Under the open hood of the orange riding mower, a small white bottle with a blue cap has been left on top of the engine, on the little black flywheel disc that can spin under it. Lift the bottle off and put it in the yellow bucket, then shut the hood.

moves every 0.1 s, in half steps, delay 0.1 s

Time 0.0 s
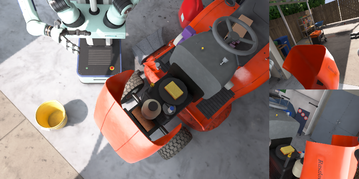C568 R447742420597507475479464409152t500408677i515590678m485590678e360682504 L523695482476507403406525525152t500592677i515409678m485409678e583757590

hold
L505508494503498500500t500496500i500504500m500504500
L511522485506496500500t500493500i500508500m500508500
L520538472510494501500t500490500i500510500m500510500
L527552462513492501500t500490500i500510500m500510500
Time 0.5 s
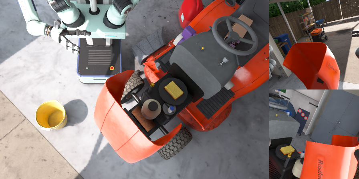C568 R447742420597507475479464409152t500408677i515590678m485590678e360682504 L525698480478510403406524524148t500586677i515416678m485416678e582757590

L535564453518490501500t500491500i500510500m500510500e496496504
L540574444520488502500t500493500i500510500m500510500e497494503
L543580441521488500500t500494500i500510500m500510500e494488503
L544584440521486500500t500494500i500511500m500511500e492480503
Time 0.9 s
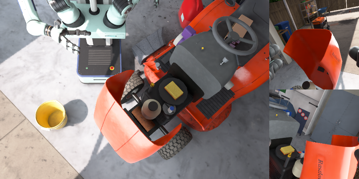C568 R447742420597507475479464409152t500408677i515590678m485590678e360682504 L533713470484522404404520520124t500575677i515429678m485429678e582757591

L541584440521486503500t500493500i500511500m500511500
L542582439521486503500t500493500i500511500m500511500
L544582440520484502500t500492500i500511500m500511500
L544582440520484502500t500492500i500511500m500511500e494450486
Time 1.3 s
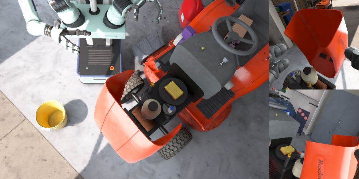C568 R447742420597507475479464409152t500408677i515590678m485590678e360682504 L543731457492536407402515514102t500567677i515442678m485442678e580752591

L541582440519484503500t500491500i500511500m500511500e499450477
L542584439517486502500t500491500i500512500m500512500e500446470
L544584440517484502500t500491500i500505500m500505500e500442465
L544582440516484504500t500491500i500505500m500505500
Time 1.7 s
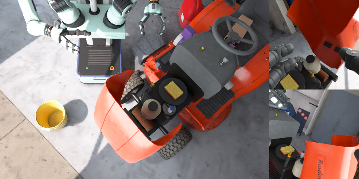C568 R447742420597507475479464409152t500408677i515590678m485590678e360682504 L552749444500548413401512506078t500556677i515456678m485456678e580742586

L542582439516484504500t500491500i500503500m500503500
L544582440514484502500t500490500e507440436
L544582440514484502500t500496499i500505499m500505499e512450427
L545582438513484504500t500488498i500511498m500511498
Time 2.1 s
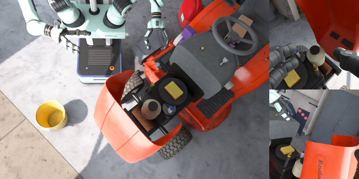C568 R447742420597507475479464409152t500408677i515590678m485590678e360681504 L560765433507557418400509498065t500546677i515459678m485459678e582730575

L545582438510484504500t500498500i500499500m500499500
L544582440510484504500i500497500m500497500
L544582440510484504500i500495501m500495501e524490405
L542582439510484504500e529506402
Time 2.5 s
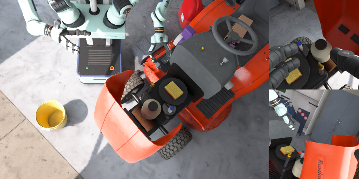C568 R447742420597507475479464409152t500408677i515590678m485590678e360682504 L570783421513564425401506488056t500540677i515462678m485462678e585723557

L542584439510484504500e531522404
L544584440510484504500e531534407
L542582439507482504500e531546409
L542582439506482505500e529556412
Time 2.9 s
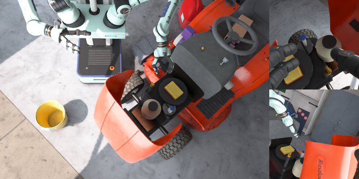C568 R447742420597507475479464409152t500408677i515590678m485590678e360682504 L581803407519571432403503476059t500542677i515460678m485460678e592727537

L541584437506482505500
L541584437506484503500
L540584436506484503500
L540584436504482504500
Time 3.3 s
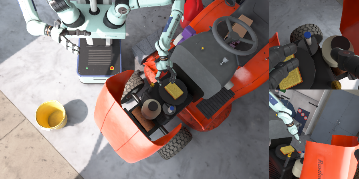C568 R447742420597507475479464409152t500408677i515590678m485590678e360682504 L589819396523574437406501466059t500542677i515460678m485460678e598740520

L538582437504482504500e503568422
L537580442504482504500e496564424
L532570448506484503500e493556434
L526558456504486501500e489544441
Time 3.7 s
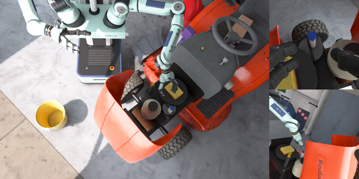C568 R447742420597507475479464409152t500408677i515590678m485590678e360681504 L597837383528578444411500455059t500542677i515460678m485460678e599755504

L518540468503488500500e489532455
L510524480501490501500
L505512488501494501500
hold
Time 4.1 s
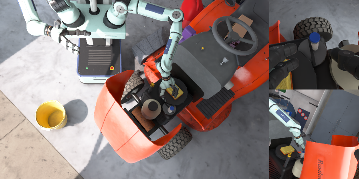C568 R447742420597507475479464409152t500408677i515590678m485590678e360681504 L602847376532580449415500447059t500542677i515460678m485460678e598762494

hold
hold
hold
L505514488
L510532477
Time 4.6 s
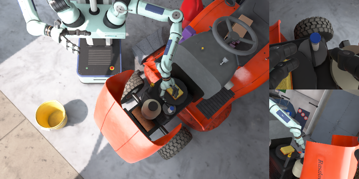C568 R447742420597507475479464409152t500408677i515590678m485590678e360681504 L602847376532580449416500446059t500542677i515460678m485460678e597763493

L516550468
L521558462
L519558461
L518554465
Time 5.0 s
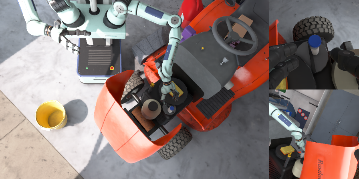C568 R447742420597507475479464409152t500408677i515590678m485590678e360681504 L605857369532580450416500447059t500542677i515460678m485460678e596772487

L516546471
L516538477
L512530481
L508524485
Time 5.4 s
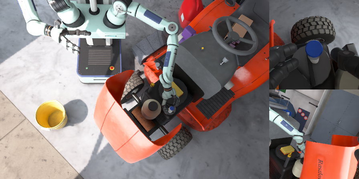C568 R447742420597507475479464409152t500408677i515590678m485590678e360681504 L609867363532580450415500447059t500542677i515460678m485460678e593781481

L504514493
hold
hold
hold
hold
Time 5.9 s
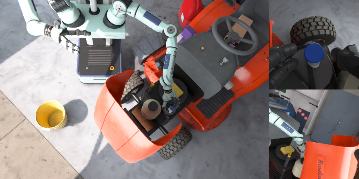C568 R447742420597507475479464409152t500408677i515590678m485590678e360681504 L610870361532580449416500447059t500542677i515460678m485460678e591784480

Rt500503500i500497500m500497500 Lt500496500i500504500m500504500
Rt500507500i500493500m500493500 Lt500494500i500505500m500505500
Rt500509500i500491500m500491500 Li500505500m500505500
Rt500510500i500490500m500490500 Lt500494500i500505500m500505500
Rt500509500i500490500m500490500 Lt500494500i500505500m500505500
Rt500508499i500490499m500490499 Lt500494500i500505500m500505500
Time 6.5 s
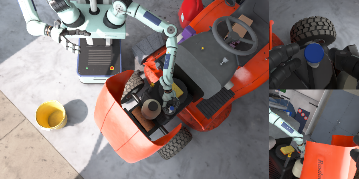C568 R447742420597507475479464409142t500417677i515581679m485581679e360681504 L610870361532580449416500447049t500536677i515464678m485464678e591784480

Rt500506499i500490499m500490499 Lt500494500i500505500m500505500
Rt500506500i500490500m500490500 Lt500494500i500505500m500505500
Rt500507500i500490500m500490500 Lt500494500i500505500m500505500
Rt500508500i500489500m500489500 Lt500494500i500505500m500505500
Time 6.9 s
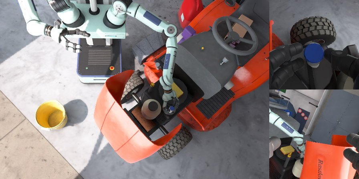C568 R447742420597507475479464409117t500428677i515567678m485567678e360681504 L610870361532580449416500447034t500528677i515471678m485471678e591784480

Rt500508500i500488500m500488500 Lt500494500i500505500m500505500
Rt500508500i500488500m500488500 Lt500494500i500505500m500505500
Rt500508500i500489500m500489500 Lt500499500i500501500m500505500
Rt500509500i500489500m500489500 Lt500496498i500503499m500503499
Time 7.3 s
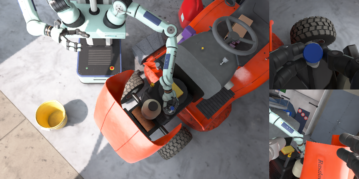C568 R447742420597507475479464409093t500437677i515553678m485553678e360681504 L610870361532580449415500447023t500522677i515476679m485476678e591784480

Rt500509500i500495500m500495500 Lt500489495i500508497m500507497
Rt500509500i500495500m500495500 Lt500482493i500513496m500511496
Rt500509500i500496500m500496500 Lt500482492i500514495m500513495
Rt500510500 Lt500483493
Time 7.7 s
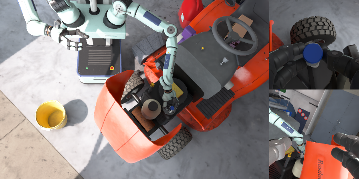C568 R447742420597507475479464409073t500448677i515544678m485544678e360681504 L610870361532580449416500447021t500520676i515477678m485478678e591784480

Rt500504500i500496500m500496500 Lt500483493
Ri500499500m500499500
Rt500502500 Li500512496m500514496
hold
R501504501501502501500 L499490501500502500500e501486499
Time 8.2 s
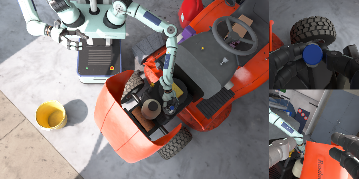C568 R447742420597507475479464409062t500456677i515540678m485540678e360681504 L610870361532580449416500447019t500519676i515478678m485478678e591784480

R503514503503504506500 L496472504501508499500
R507526507505508513500 L489452512501514496500
R512536508508514518500 L481438521501518496500
R515544511512518522500 L466428528501522496500
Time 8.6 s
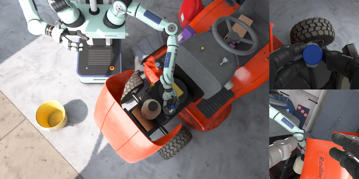C568 R448745420595512472478465409060t500458677i515540678m485540678e360681505 L609865362530580448413502451019t500519676i515478678m485478678e593779482

R513552512512520525500 L451422533504526496500
R515558511514520526500 L435424536504530496500
R515560511515520528500 L425428535501530496500e509430538
R516562512517522529500 L420436535501530496500e504436534
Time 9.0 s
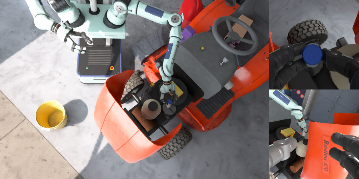C568 R450755422589527463472468409060t500458677i515540678m485540678e359680511 L601851367525580445406505465019t500519676i515478678m485478678e597766490

R515562511517522529500 L413444537503530497500e501442531
R513564512518520527500 L407452537501532499500e501450531
R510568509521520525500 L407460540501532499500e501456531
R506580508522520523500 L407468545501532499500e500460530
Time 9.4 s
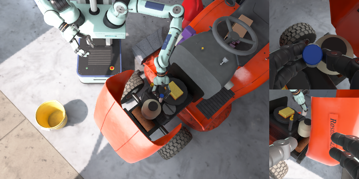C568 R453770424573551455464474411060t500458677i515540678m485540678e361680512 L580837376514579440401509489019t500519676i515478678m485478678e597753497

R502592507525518520500 L405476551501532499500
R497598506526514513500 L406480555501534499500
R492600500526510504500 L409486558501532501500
R489594498523506499500 L409488561501532501500
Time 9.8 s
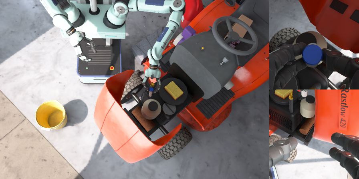C568 R454789426560568458455484412060t500458677i515540678m485540678e368680501 L560831386501579439401511512019t500519676i515478677m485478678e597746503

R489580498520504496500 L409492561501534501500e498476523
R493558499514504497500 L409492561503534503500
R494538500508504497500 L409494561503534503500
R497522500504502498500 L406492558503536503500
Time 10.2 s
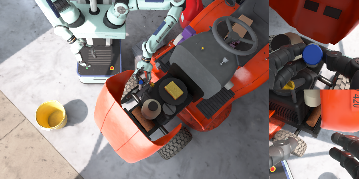C568 R452807425559573466452498412060t500458677i515540678m485540678e376683486 L541829399487580441407510535019t500519676i515478677m485478678e597741508

L405490551503538503500e493484496
L403490544503538506500e489484485
L403488536503538506500e490492475
R500500500 L405486527504538504500
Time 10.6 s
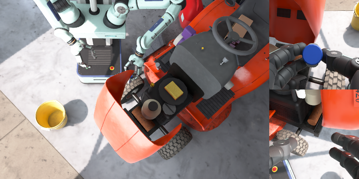C568 R451809426560573467451500413060t500458677i515540678m485540678e377684484 L520827410471580448419508558019t500519676i515478677m485478678e595738507

L402484519504538504500
L402484513503536506500
L401482507503536506500
L405482503504536504500
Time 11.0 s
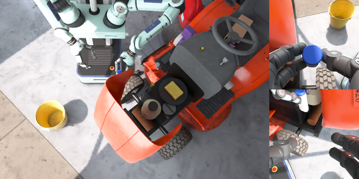C568 R451810425559573467451500413060t500458677i515540678m485540678e377684484 L500824414456580460437505578019t500519676i515478677m485478678e593739498

L411484500504536504500
L419486499503530503500
L435488500503524503500
L452490499503518503500t500485494m500515495
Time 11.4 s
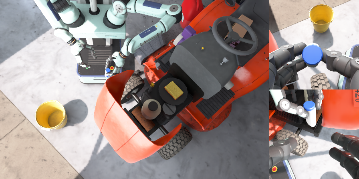C568 R451810425559573466451500413060t500458677i515540678m485540678e377684484 L482821415447580473456502590019t500519676i515478677m485478678e588744483

L469494499501512501500
L482498499499506501500
hold
hold
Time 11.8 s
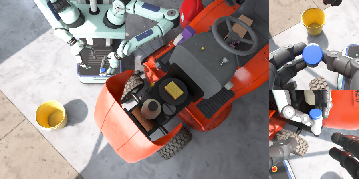C568 R451809425559573467451500413060t500458677i515540678m485540678e377684484 L473820414443580480467500594019t500519676i515478677m485478678e585746476

hold
R510510495500500503500
R522522488497500506500 L500498500
R534534480496500510500
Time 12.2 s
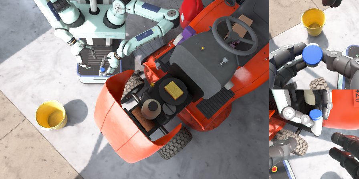C568 R451810425559573466451500413060t500458677i515540678m485540678e378684483 L472820415443580480467500594019t500519676i515478677m485478678e585746476

R540542477494500513500
R540546474493500510500
R540548474496500507500
R533546476 L500500500
